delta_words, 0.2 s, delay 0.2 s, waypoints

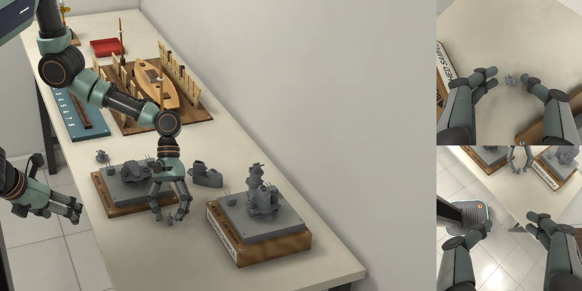R -323 822 1082, 38 79 48, 91 -23 -34, 57, tips 0 -38 145, 12 37 147, -12 37 147. L -118 1010 1330, 2 78 -62, -92 26 29, 38, tips 0 28 146, 12 -27 146, -12 -27 147. Base. Camera 1041, 0 52 86, 100 -1 0

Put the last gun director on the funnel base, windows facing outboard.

R away 1 tipaway 0 open 1t500500500i500500500m500500500 L down 4 away 1 tipaway 0 close 6t500494499i500502500m500506500 B500500500
